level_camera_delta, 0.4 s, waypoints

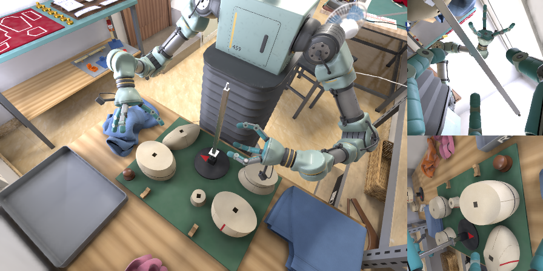R -212 591 429, 18 65 -74, 3 75 66, 142, tips 0 -102 133, 91 53 132, -91 53 132. L 144 554 371, -92 9 39, -39 -8 -92, 93, tips 0 55 147, 47 -27 147, -47 -27 147. Base. Camera 767, 5 82 58, 100 -6 0

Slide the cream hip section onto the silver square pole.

R514525497509502501500t500509505i490494506m510494506 L550511467474498486547t500523500i520488500m480488500 B500500500
